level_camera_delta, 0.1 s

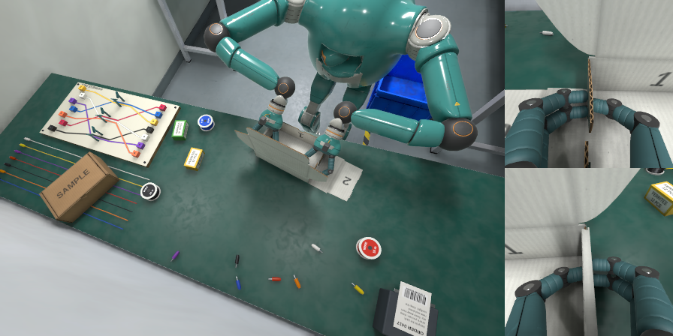R -63 797 429, -43 68 -59, -83 -4 56, 4, tips 0 -12 129, 12 9 130, -12 9 130. L 126 799 307, -44 60 -67, -83 0 55, 0, tips 0 10 129, 12 -8 131, -12 -7 131. Base. Camera 824, -11 91 39, 99 12 0

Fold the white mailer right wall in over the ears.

R498500500500500501496t500517489i500487493m500488493 L500505499497500501499t500484488i500513492m500513491 B500500500
